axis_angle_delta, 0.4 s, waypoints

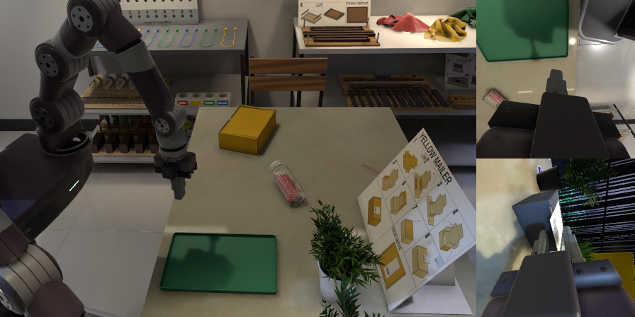R 674 -226 826, 92 36 -14, 13 4 99, 30. L 389 173 935, 0 0 -100, -100 2 0, 0. Base. Camera 805 -595 1628, -26 78 -57, 96 29 -3

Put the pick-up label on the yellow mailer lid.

right position: -0.1 0.0 0.0; rotation: -0.20 0.32 -0.93 0.1; gripper: 0.0
left position: 0.0 0.0 0.0; gripper: 0.0
base: 0.0 0.0 0.0
